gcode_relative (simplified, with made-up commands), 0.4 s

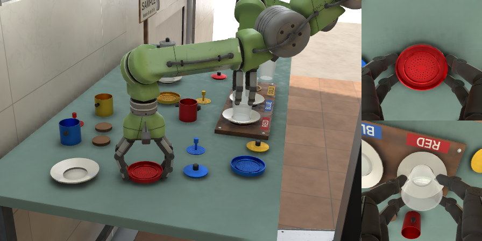R 334 9 89, 0 0 -100, 0 100 0, 43, tips 19 -29 146, 18 30 146, -18 29 146, -18 -29 146. L 589 307 17, 0 0 -100, 99 12 0, 72, tips 18 44 147, 18 -44 147, -18 -44 147, -18 44 146. Base. Camera 502 1207 557, 1 -91 -42, -100 -2 2

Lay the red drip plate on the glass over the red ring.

T1 G91 G1 X0.3 Y-0.2 Z-0.9 A0.0 B0.0 C0.0 S27.8
T1 M100 (thumb) 0.1 -3.3 1.6
T1 M100 (index) 0.0 4.4 1.0
T1 M100 (middle) 0.0 4.4 0.9
T1 M100 (ring) 0.0 -4.4 1.0
T2 G91 G1 X-0.3 Y-0.9 Z5.0 A0.0 B0.0 C0.0 S56.7
T2 M100 (thumb) 0.0 -1.7 0.1
T2 M100 (index) 0.0 8.4 -0.9
T2 M100 (middle) 0.0 8.2 -0.9
T2 M100 (ring) 0.0 -8.9 -1.0
